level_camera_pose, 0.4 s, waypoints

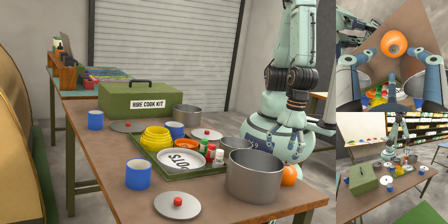R 447 374 945, -1 100 1, -67 0 -74, 77, tips 0 -47 147, 40 23 147, -40 24 147. Base. Camera 490, 3 28 96, 100 -9 0
R612594486499600501433500426077t500500500i500500500m500500500 B500500500

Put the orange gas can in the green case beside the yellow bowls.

R614596484500600500433500426078t500499500i500501500
